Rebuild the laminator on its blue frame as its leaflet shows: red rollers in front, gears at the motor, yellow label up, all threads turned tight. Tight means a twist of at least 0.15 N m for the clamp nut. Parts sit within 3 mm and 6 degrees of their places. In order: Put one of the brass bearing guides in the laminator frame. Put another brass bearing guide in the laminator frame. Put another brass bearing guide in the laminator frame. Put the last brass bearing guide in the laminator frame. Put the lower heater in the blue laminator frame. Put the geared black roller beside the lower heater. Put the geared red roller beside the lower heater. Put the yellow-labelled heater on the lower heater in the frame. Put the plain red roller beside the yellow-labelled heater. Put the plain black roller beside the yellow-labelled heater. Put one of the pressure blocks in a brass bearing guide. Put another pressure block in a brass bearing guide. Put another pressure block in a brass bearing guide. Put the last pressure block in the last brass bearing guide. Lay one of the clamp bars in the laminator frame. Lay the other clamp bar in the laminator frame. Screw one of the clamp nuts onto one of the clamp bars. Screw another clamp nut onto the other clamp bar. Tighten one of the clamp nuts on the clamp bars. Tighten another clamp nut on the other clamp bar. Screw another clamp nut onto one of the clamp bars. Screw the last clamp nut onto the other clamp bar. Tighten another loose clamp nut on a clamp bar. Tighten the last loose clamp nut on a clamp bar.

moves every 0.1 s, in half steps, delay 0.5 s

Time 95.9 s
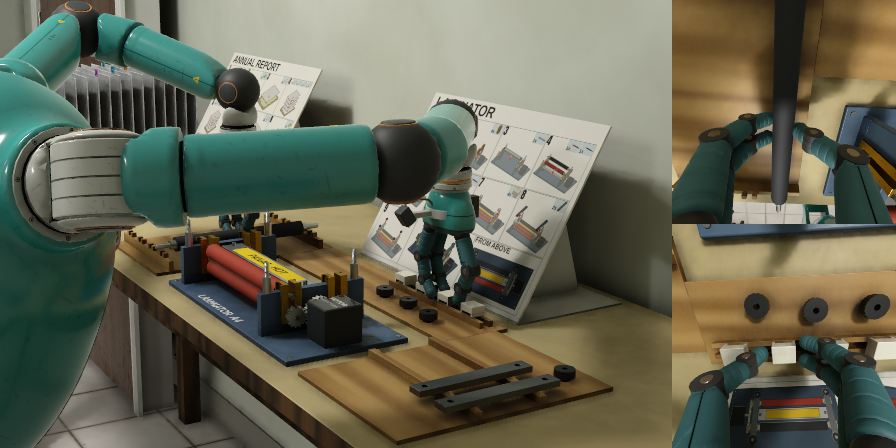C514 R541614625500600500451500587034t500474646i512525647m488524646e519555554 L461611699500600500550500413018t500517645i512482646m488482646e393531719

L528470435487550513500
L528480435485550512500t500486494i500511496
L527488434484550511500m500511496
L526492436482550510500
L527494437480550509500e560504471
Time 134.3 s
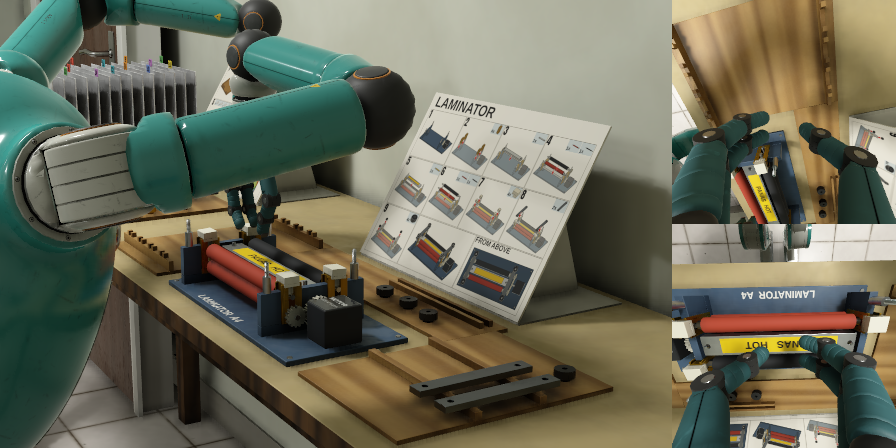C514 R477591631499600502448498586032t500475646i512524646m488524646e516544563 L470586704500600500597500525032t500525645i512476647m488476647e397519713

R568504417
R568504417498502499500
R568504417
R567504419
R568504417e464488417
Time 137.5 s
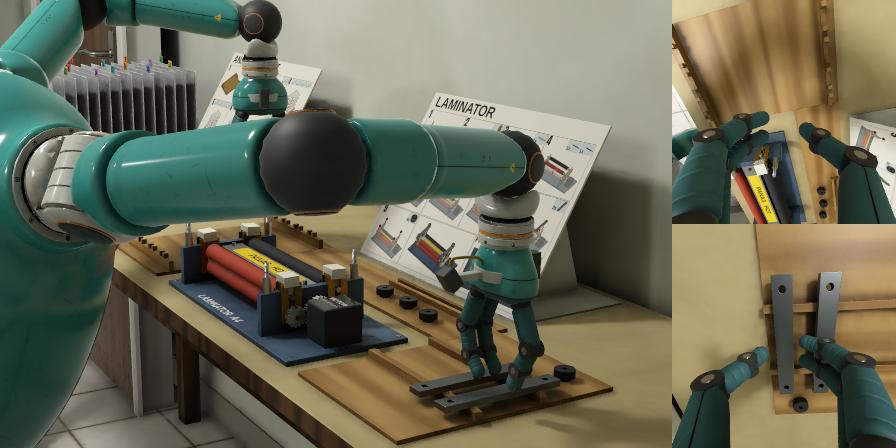C514 R548612541500600500450500587032t500475646i512524646m488524646e497542487 L470586704500600500597500525032t500525645i512476647m488476647e397519713

Rt500504500i500496500m500497500
Rt500505500i500490500m500490500
Rt500505500i500494500
Rt500505500i500495500m500496500
Rt500505500i500501500m500502500
Rt500504499i500497499m500497499
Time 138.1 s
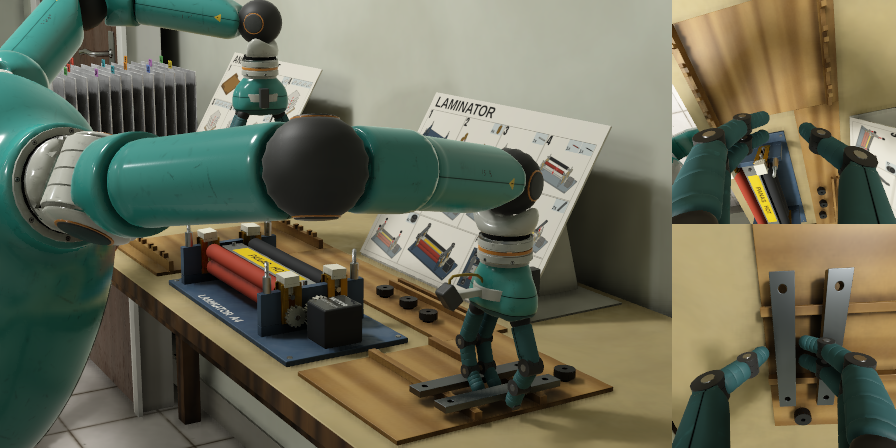C514 R548615541500600500450500587031t500475646i512524646m488524646e498544488 L470586704500600500597500525032t500525645i512476647m488476647e397519713

Rt500511496i500491497m500490497
Rt500517492i500484494m500484494
R500498500m500486495
R500486500t500516493i500486495
R498468503t500515494i500487496
R488450516t500514494m500487496
R473440533
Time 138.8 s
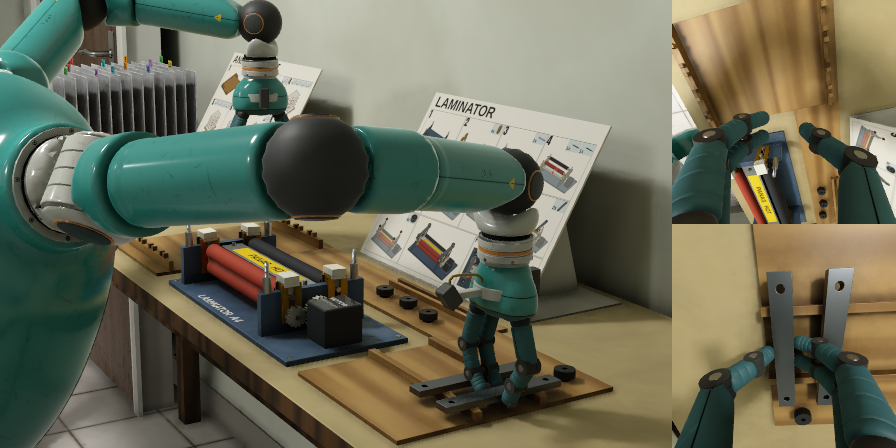C514 R548615541500600500450500587018t500482646i512517646m488517646e498544488 L470586704500600500597500525032t500525645i512476647m488476647e397519713

R455450554m500488496
R440464571t500513495i500488496e512494515
R435474579502500501500i500489496m500489496e520496524
R433476581t500512495
R433476578i500490496m500490496
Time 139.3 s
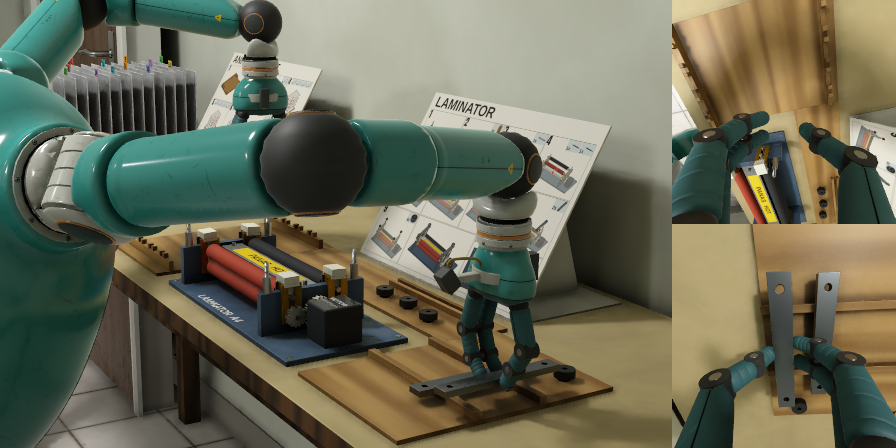C514 R547609542500600500450500587016t500483645i512516647m488516646e497542487 L470586704500600500597500525032t500525645i512476647m488476647e397519713

R434474577
R433476578501500503500
R435476579
R435476579502500501500e536500567
R433476578e534496575
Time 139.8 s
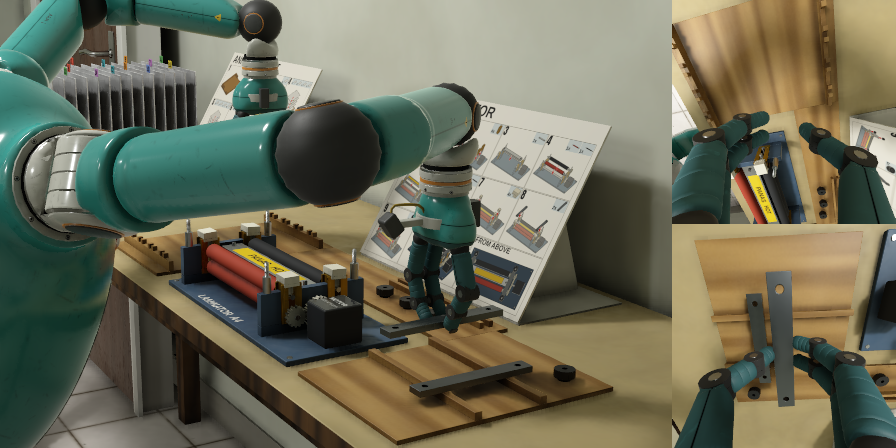C514 R529599563500600501450500587017t500482645i512516647m488516647e503542494 L470586704500600500597500525032t500525645i512476647m488476647e397519713

R434476577502500501500e532498578
R438478574e527496582
R446482565
R457488551
R474500531502500501500
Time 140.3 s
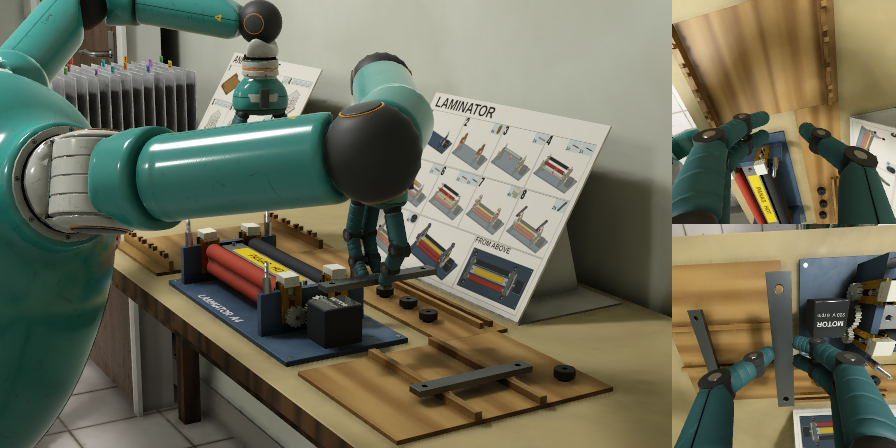C514 R513593582500600501451499587017t500482645i512516646m488516646e511543508 L470586704500600500597500525032t500525645i512476647m488476647e397519713

R487514513
R496512502
hold
hold
hold
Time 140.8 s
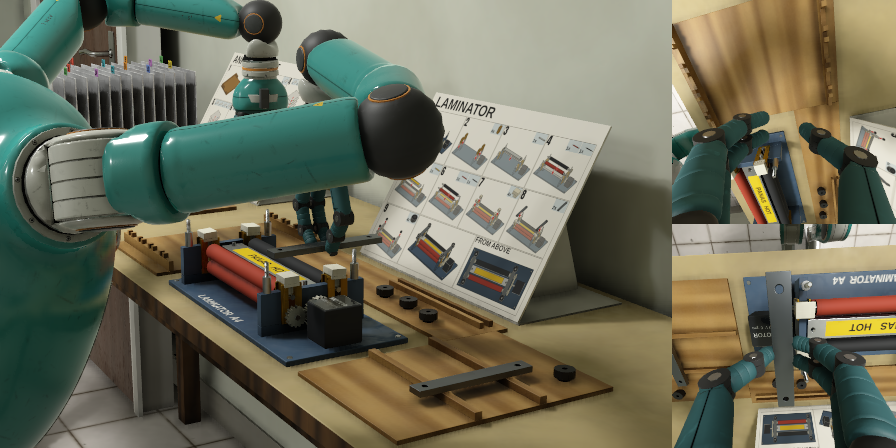C514 R498588601499600502451498587017t500482645i512516646m488516646e518542529 L470586704500600500597500525032t500525645i512476647m488476647e397519713

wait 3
R498500503
R496500507
R495502509
R494502510
R494502510
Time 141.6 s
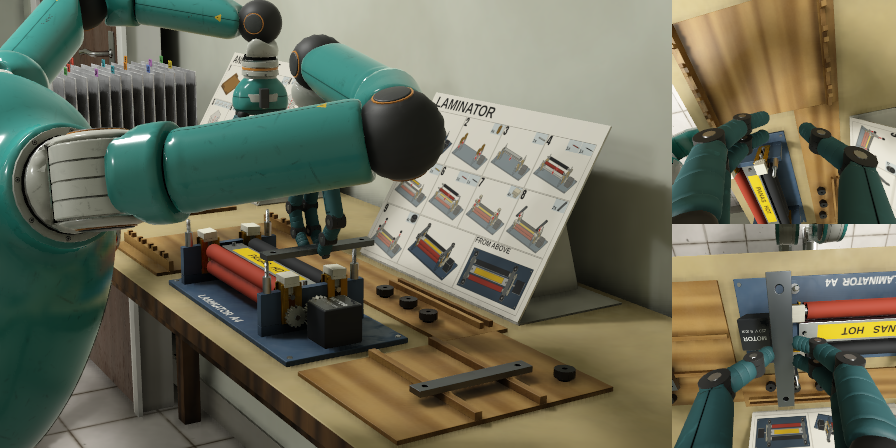C514 R496590603499600502451497587017t500482645i512516646m488516646e518543531 L470586704500600500597500525032t500525645i512476647m488476647e397519713

R494500510
R495500509500502500500
R496502507
R498506503
R499508502
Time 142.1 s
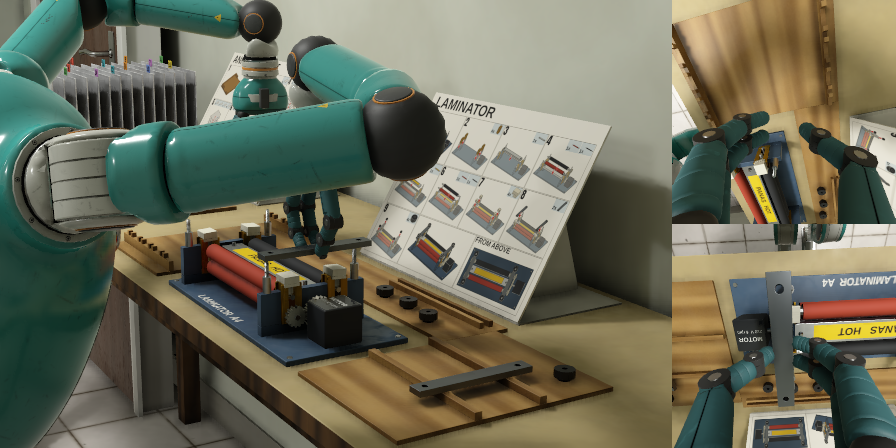C514 R495591604499600502451497587017t500482645i512516646m488516646e518544533 L470586704500600500597500525032t500525645i512476647m488476647e397519713

R500506500
R500506500
R500508500
R500510500
R500510500
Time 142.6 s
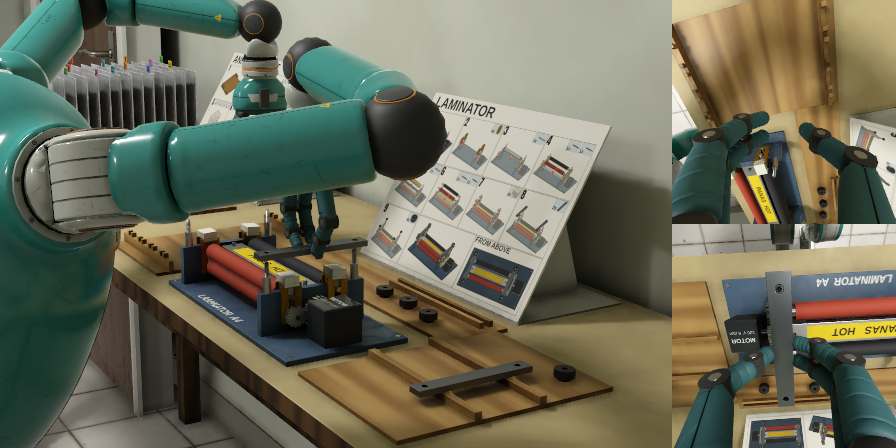C514 R494592607499600502451497587017t500482645i512516646m488516646e519544536 L470586704500600500597500525032t500525645i512476647m488476647e397519713

R500510500
R498510499
R498510499
R500510500
R500510500
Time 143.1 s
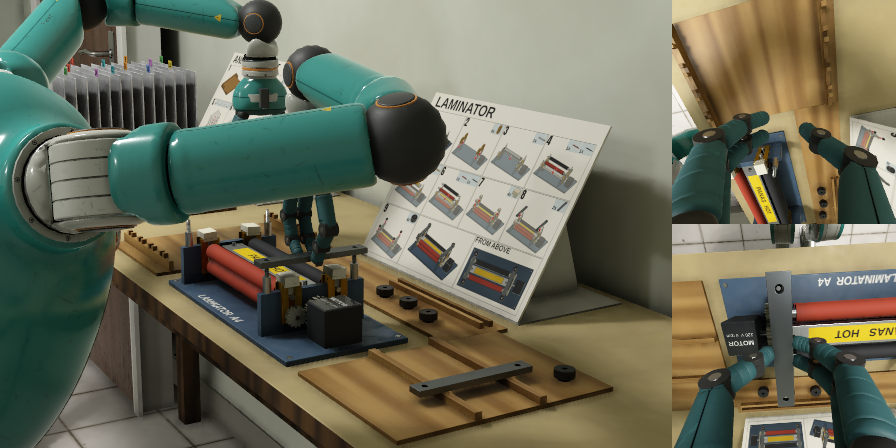C514 R494594607499600502451498587017t500482645i512516646m488516646e519546536 L470586704500600500597500525032t500525645i512476647m488476647e397519713

R500508500
hold
R500498500t500514495i500489496m500489496
hold
hold
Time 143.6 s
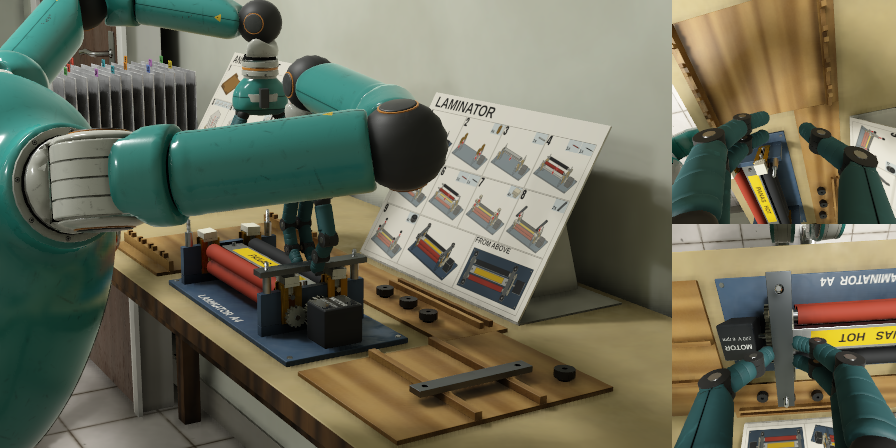C514 R494598607499600502451497587017t500482645i512516646m488516646e519547535 L470586704500600500597500525032t500525645i512476647m488476647e397519713

hold
hold
hold
R500500500t500507497i500494498m500495498
Rt500499500i500499500m500499500
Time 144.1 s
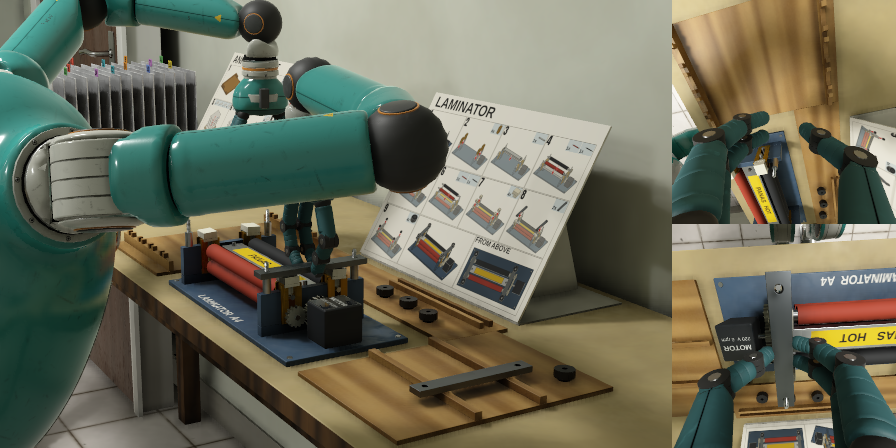C514 R494598607499600502451497587017t500482645i512516646m488516646e519547536 L470586704500600500597500525032t500525645i512476647m488476647e397519713

Rt500498500i500502500m500501500
Rt500498500i500503500m500503500
Rt500497500i500504500m500504500
Rt500495500i500506500m500506500
Rt500496500
Rt500498500m500504500
Ri500502500
hold
R500492500
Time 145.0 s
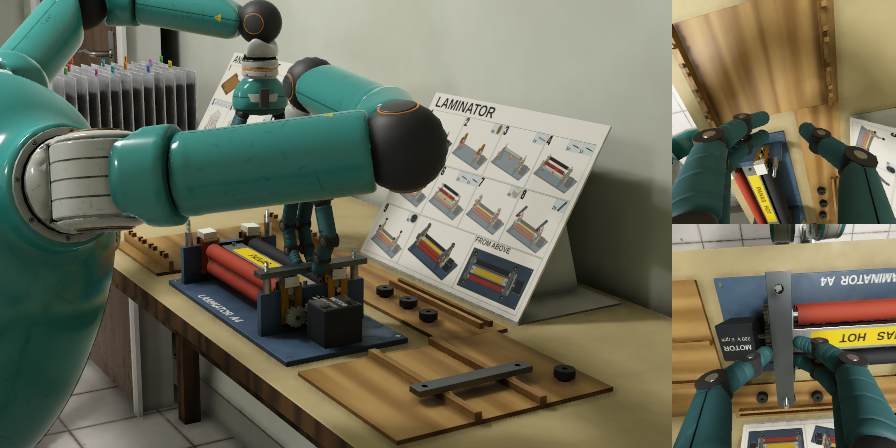C514 R494598607499600502451497587024t500478645i512519646m488519646e519547536 L470586704500600500597500525032t500525645i512476647m488476647e397519713

R500478500
R511464490
R528460470
R547472447
R561496432
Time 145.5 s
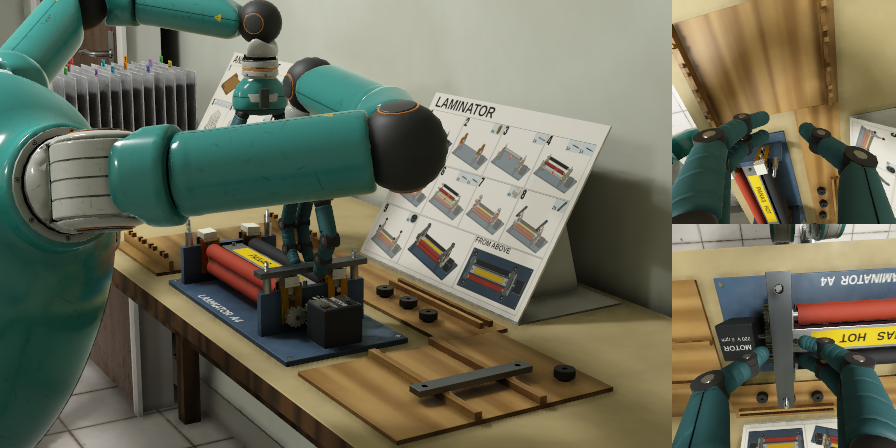C514 R494598607499600502451498587031t500475645i512524647m488524647e519547536 L470586704500600500597500525032t500525645i512476647m488476647e397519713

R569514423
R570520421498498499500
R572520422
R573520420498500499500e464492426
R571520419e463490435
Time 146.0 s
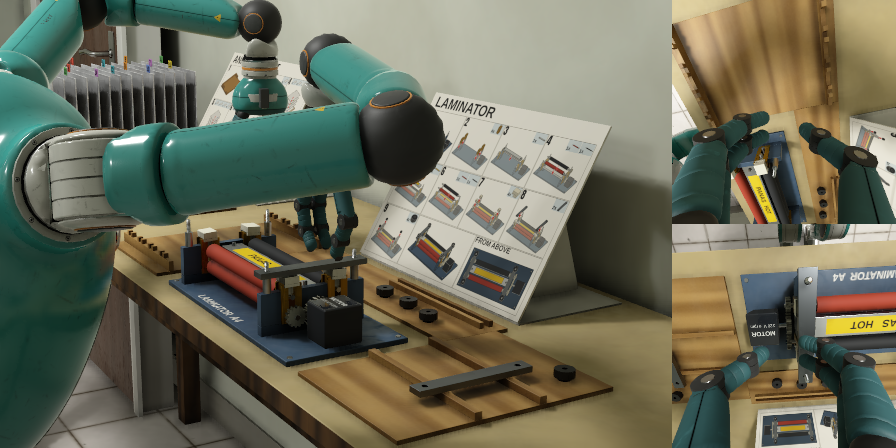C514 R501590598499600503451497587032t500475645i512524647m488524647e518544528 L470586704500600500597500525032t500525645i512476647m488476647e397519713

R571520419498500499500e464488445
R572518422
R571518424499500497500
R562522430
R550526442497500498500
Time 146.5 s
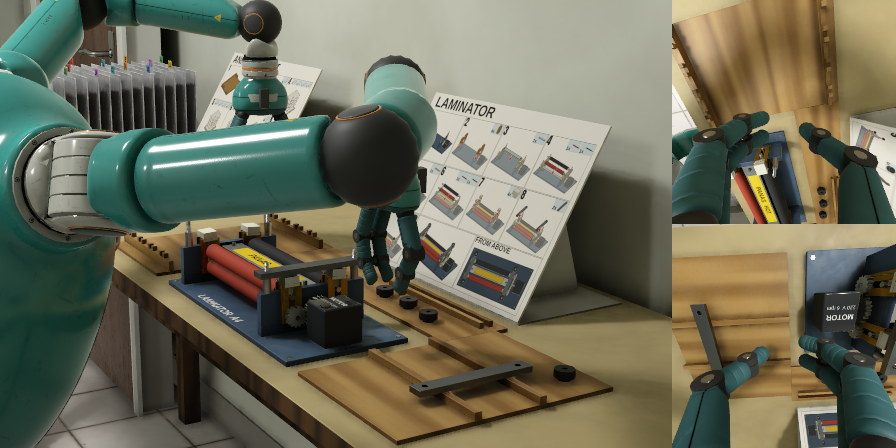C514 R522596574499600501451498587032t500475645i512524647m488524647e508544501 L470586704500600500597500525032t500525645i512476647m488476647e397519713

R533528462
R515528483
R505520496
R500510500
hold
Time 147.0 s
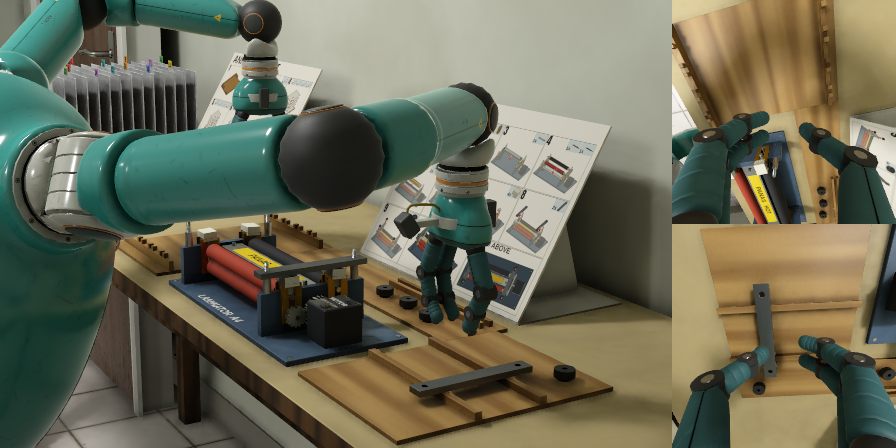C514 R540601555500600500451500587032t500475645i512524647m488524647e501542491 L470586704500600500597500525032t500525645i512476647m488476647e397519713

hold
hold
hold
R500512500
R498526499
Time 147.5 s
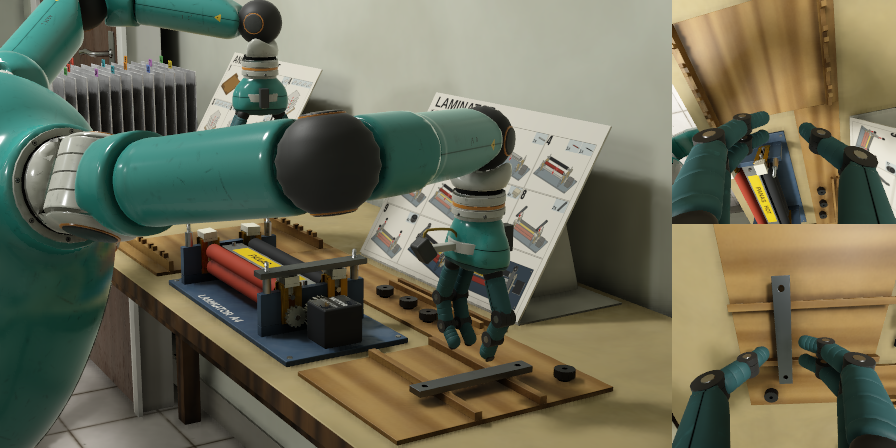C514 R542606552500600500451500587032t500475645i512524647m488524647e500543491 L470586704500600500597500525032t500525645i512476647m488476647e397519713

R497536498
R498538499
R500532500
R500520500
R500510500
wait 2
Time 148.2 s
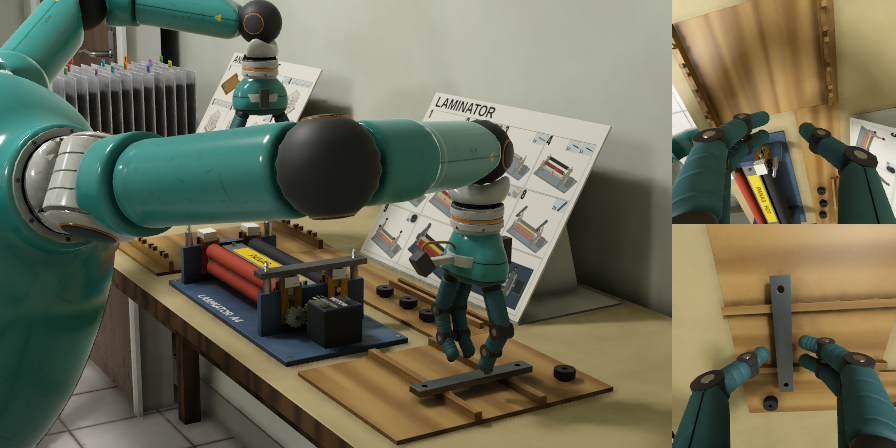C514 R542611552500600500451500587032t500475645i512524647m488524647e500544491 L470586704500600500597500525032t500525645i512476647m488476647e397519713

hold
Rt500505500i500495500m500495500
hold
Rt500505500i500495500m500495500
Rt500505500i500495500m500495500
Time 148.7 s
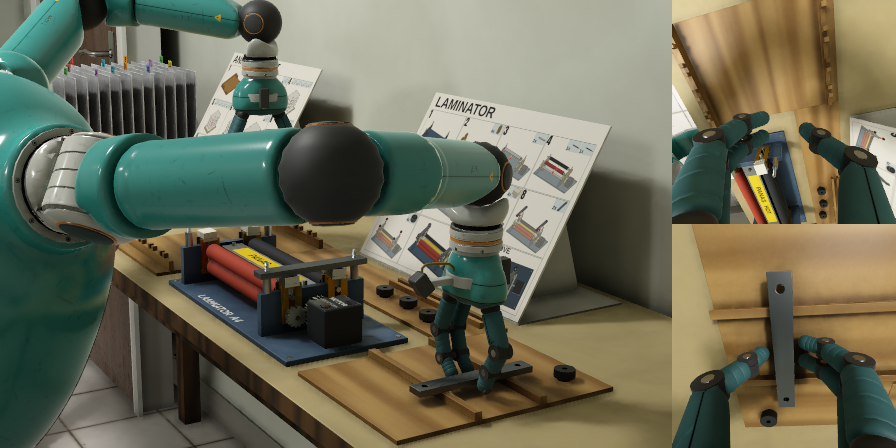C514 R542616552500600500451500587032t500475645i512524647m488524647e501546491 L470586704500600500597500525032t500525645i512476647m488476647e397519713

Rt500505500i500495500m500495500
Rt500502499i500498499m500498499
Rt500509496i500494497m500494497
Rt500515493i500489495m500489495
R500492500t500516493i500488496
R500476500t500517493i500487496m500487496
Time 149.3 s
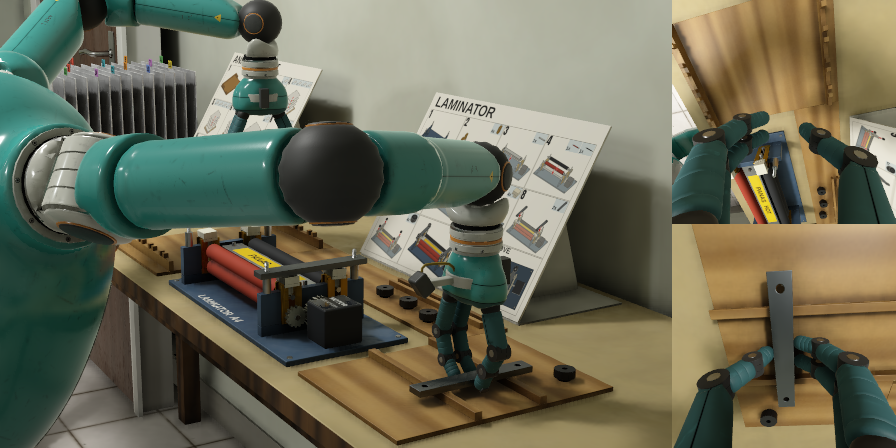C514 R542616552500600500451500587020t500481646i512518647m488518647e501546491 L470586704500600500597500525032t500525645i512476647m488476647e397519713

R499452502t500517492i500486495m500486495
R498428503t500518492i500485494
R487416518
R470418540
R457434563e522492530
R446458577t500517493i500486495e528494538
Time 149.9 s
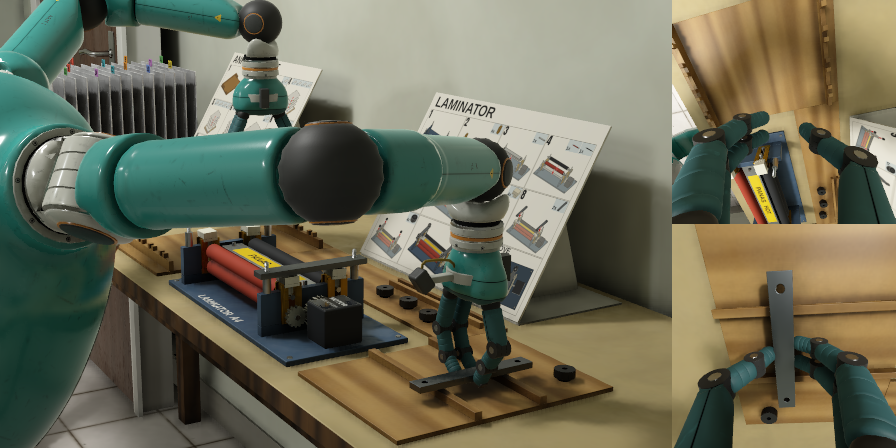C514 R542612552500600500451500587016t500483644i512517646m488517646e500544491 L470586704500600500597500525032t500525645i512476647m488476647e397519713

R439478584502500501500e533502546
R438490586
R438494586
R436494588
R436494588
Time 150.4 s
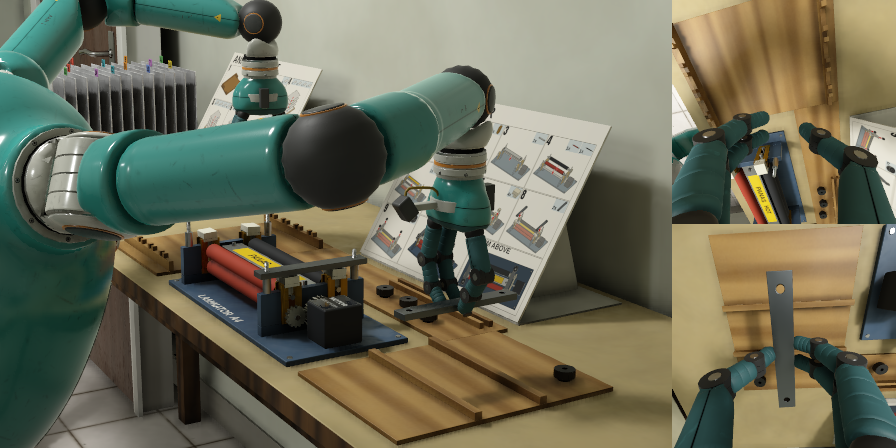C514 R536594560501600500451500587016t500483644i512517646m488517646e502542494 L470586704500600500597500525032t500525645i512476647m488476647e397519713

R438496586
R438496586t500516493i500487495m500487495e527500590
R438496586e520494593
R438494586
R438496586
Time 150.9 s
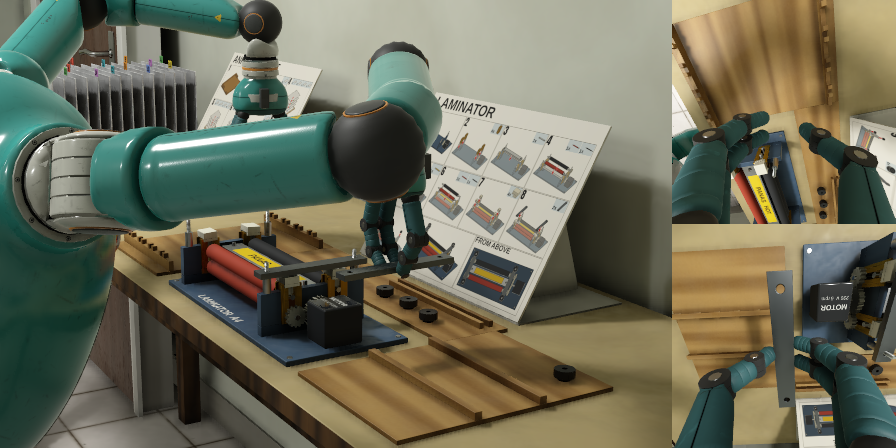C514 R519591584500600501451500587016t500483645i512517646m488517646e512544510 L470586704500600500597500525032t500525645i512476647m488476647e397519713

R438494586502500501500
R438496586
R438496586
R438496586e476490600
R438496586e469488596
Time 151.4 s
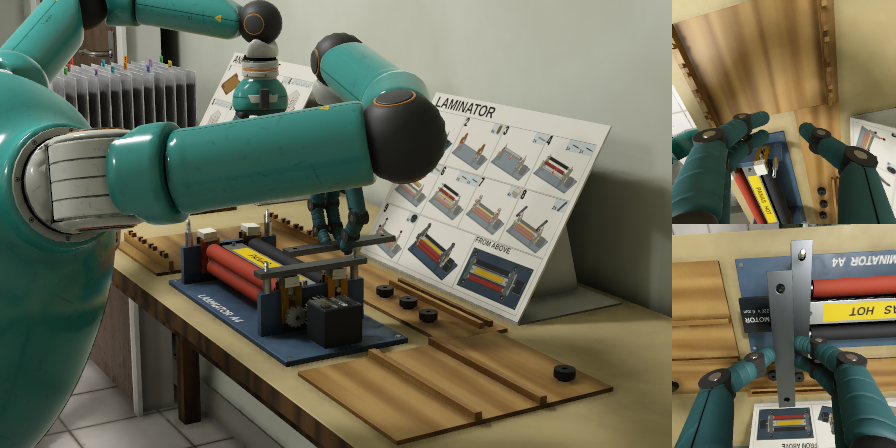C514 R502590607500600500451500587016t500483645i512517646m488517646e519545536 L470586704499600500597501525032t500525645i512476647m488476647e397519713

R438494586e463486590
R438494586
R439496584503500499500
R444498576
R453496565
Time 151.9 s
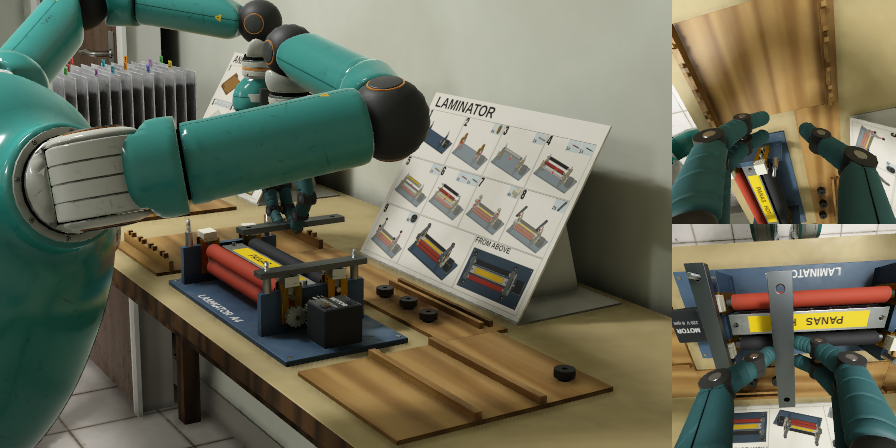C514 R485589631499600501451499587016t500483645i512517646m488517646e516544565 L470586704500600500597500525032t500525645i512476647m488476647e397519713

R467504546
R483514524
R495516509
hold
hold
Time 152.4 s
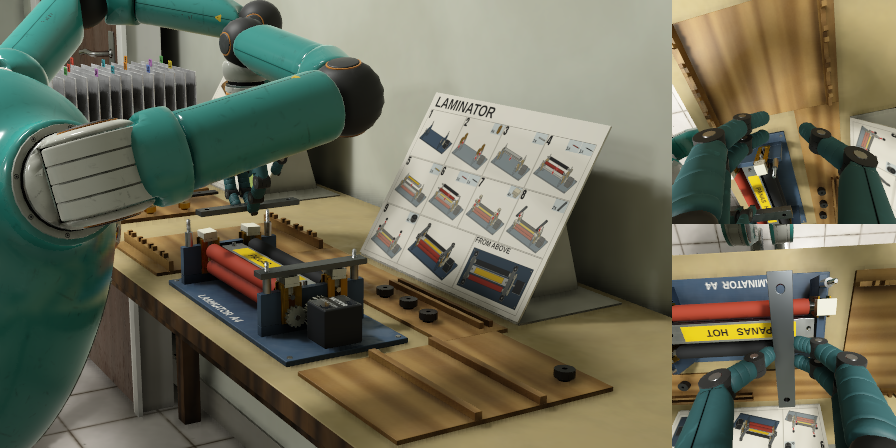C514 R468588654499600501451499587016t500483645i512517646m488517646e503541589 L470586704500600500597501525032t500525645i512476647m488476647e397518713

hold
hold
hold
hold
hold
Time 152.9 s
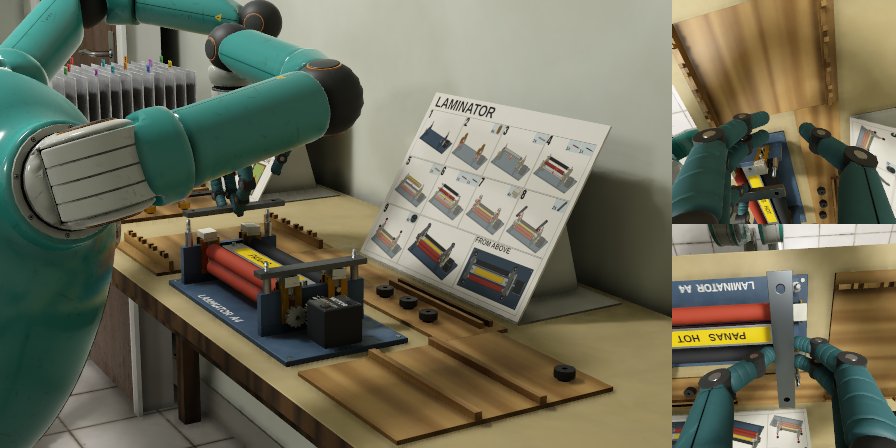C514 R463591661499600501451498587016t500483645i512517646m488517646e498543595 L470586704500600500597500525032t500525645i512476647m488476647e397518713

R499500502
R497500505
R495500509502500501500
R494500510
R492502509499500502500
R492502509499500502500
R494500510
R495500509502500501500
R497502505
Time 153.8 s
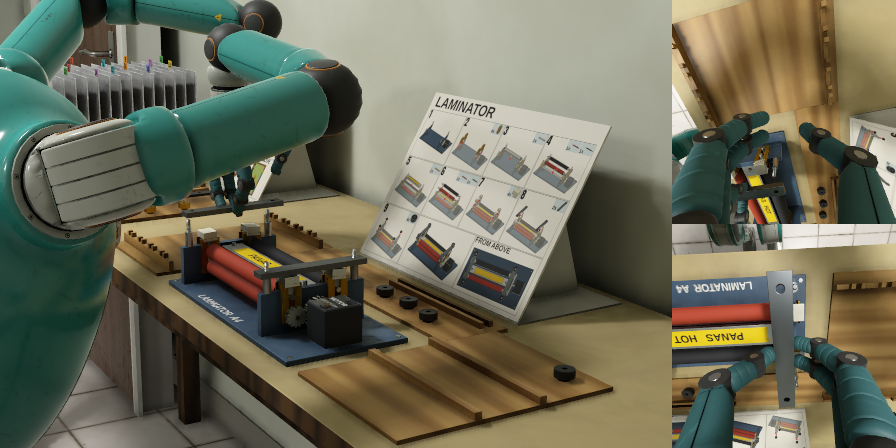C514 R463591662499600502451498587016t500483645i512517646m488517646e498543596 L470586704500600500597500525032t500525645i512476647m488476647e397518713

R499506502
R500506500
R501508498
R501508498
R500510500
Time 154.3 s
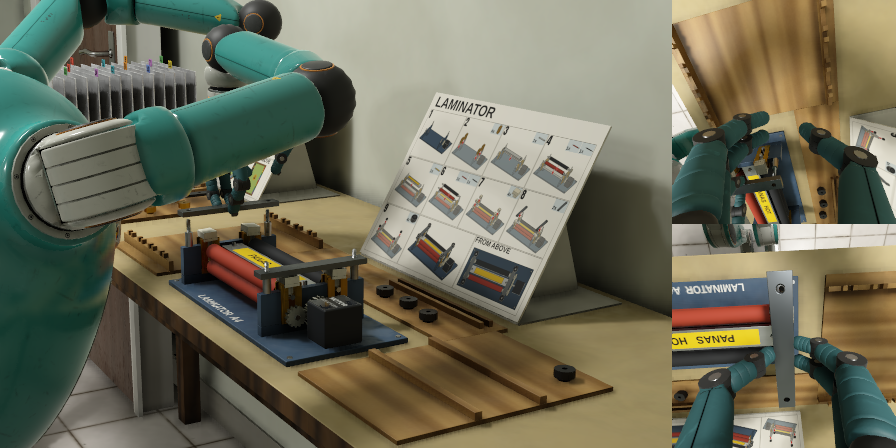C514 R461591664498600502451497587016t500483645i512517646m488517646e496544598 L470586704500600500597500525032t500525645i512476647m488476647e397518713

R500510500e500498500
R498510499
R500508500
R500510500
R500510500
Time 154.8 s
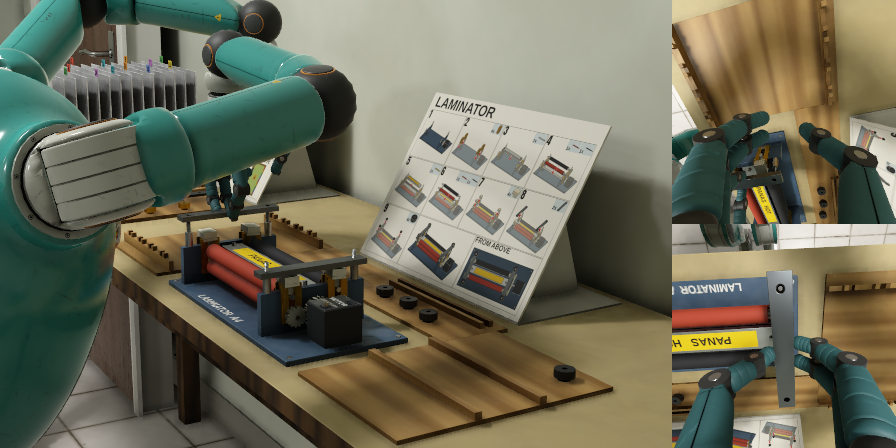C514 R461594665497600502451497587016t500483645i512517646m488517646e496545598 L470586704500600500597500525032t500525645i512476647m488476647e397518713

R500510500
R500508500
R498504499
hold
hold
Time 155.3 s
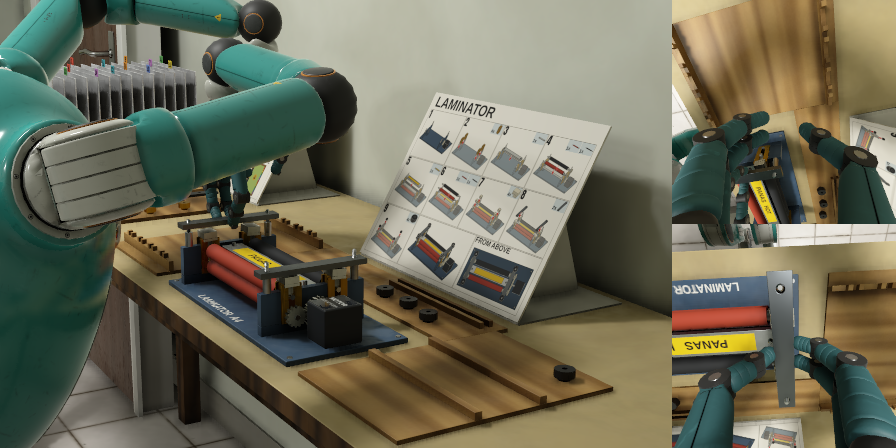C514 R461597665497600502451497587016t500483645i512517646m488517646e497546598 L470586704500600500597500525032t500525645i512476647m488476647e397518713

R500498500
hold
R500500500
hold
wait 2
Rt500509497i500491497m500492497
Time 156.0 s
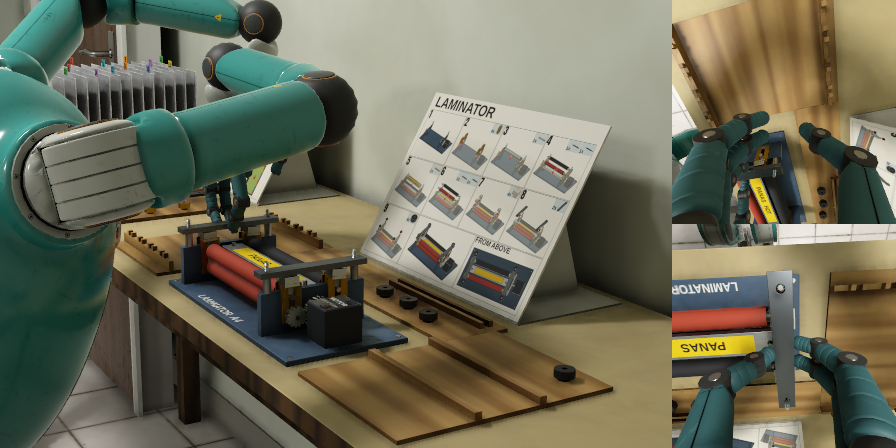C514 R461598665497600502451497587018t500482645i512517647m488517646e497547598 L470586704500600500597500525032t500525645i512476647m488476647e397518713

Rt500502500i500498500m500499500
Rt500499500i500501500m500501500
Rt500498500i500503500m500503500
R500502500t500497500i500503500m500503500
hold
Ri500502500
Rt500498500i500502500m500502500
Rt500498500
hold
Ri500501500
Rt500499500
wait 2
R500494500
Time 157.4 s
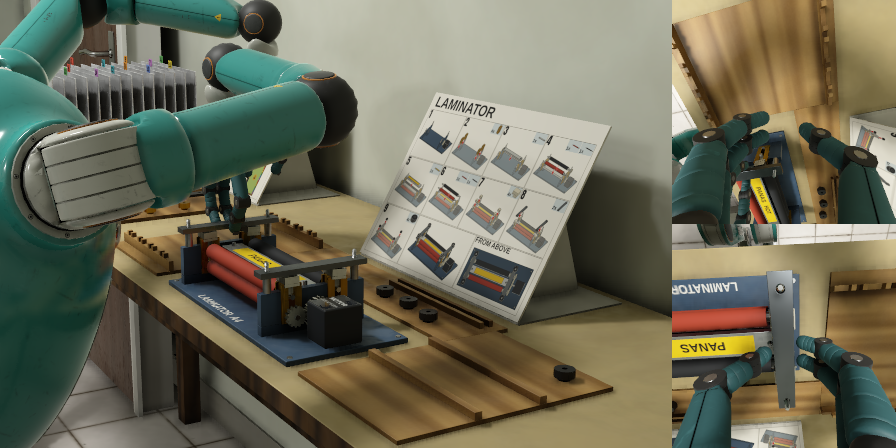C514 R461598665497600502451497587028t500477645i512522647m488522646e497547598 L470586704500600500597500525032t500525645i512476647m488476647e397518713

R500480500
R506464494500498500500
R525452478498492499500
R546454460498486499500 L503502495
R563472443500480500500 L512504484
R575490431500474500500 L527508467
R580496427498470499500e550506423 L543514446
R580496427498470499500e544498417 L555520430
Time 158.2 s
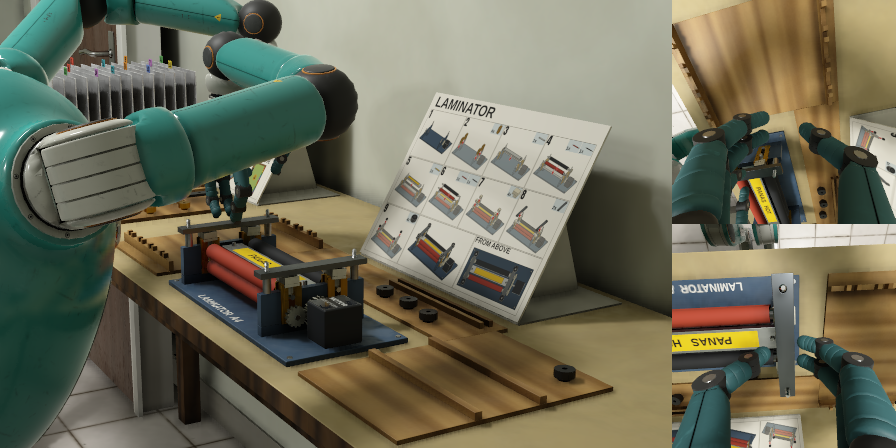C514 R463591663498600502449497586028t500476645i512522647m488522646e498543596 L470586704500600500597500525032t500525645i512476647m488476647e397518713

R580494427498470499500e538502420 L560522422
R580496427498468499500e533510419 L563524417
R581496430498468499500e528510416 L566524416
R581494430498468499500e521502421 L567522414
R579494429499468497500 L566524416
